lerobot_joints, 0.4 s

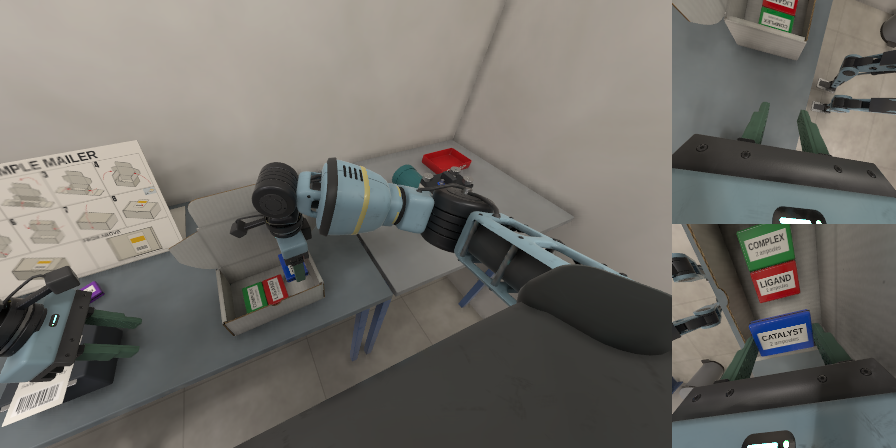R joints 92 19 -72 93 69 -101 157, 497 -60 882, 0 -1 -100, 100 4 0, 74. L joints 106 68 -91 116 -78 62 -45, 439 244 908, 2 -47 -88, -100 -5 0, 40. Torso joints 424. Base. Camera 179 -30 1333, 63 -27 -73, -39 -92 0
{"right_j1.pos": 92.4, "right_j2.pos": 18.8, "right_j3.pos": -71.9, "right_j4.pos": 93.0, "right_j5.pos": 68.9, "right_j6.pos": -101.4, "right_j7.pos": 156.7, "right_grip.pos": 67, "left_j1.pos": 106.0, "left_j2.pos": 67.9, "left_j3.pos": -91.2, "left_j4.pos": 115.8, "left_j5.pos": -77.6, "left_j6.pos": 61.8, "left_j7.pos": -45.1, "left_grip.pos": 37, "t1.pos": 424.1, "forward.pos": 0.0, "left.pos": 0.0, "turn_left.pos": 0.0}

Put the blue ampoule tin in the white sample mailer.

{"right_j1.pos": 86.5, "right_j2.pos": 16.7, "right_j3.pos": -75.1, "right_j4.pos": 86.7, "right_j5.pos": 62.3, "right_j6.pos": -94.2, "right_j7.pos": 153.3, "right_grip.pos": 58, "left_j1.pos": 105.9, "left_j2.pos": 68.0, "left_j3.pos": -91.2, "left_j4.pos": 115.8, "left_j5.pos": -77.5, "left_j6.pos": 61.8, "left_j7.pos": -45.2, "left_grip.pos": 37, "t1.pos": 424.1, "forward.pos": 0.0, "left.pos": 0.0, "turn_left.pos": 0.0}
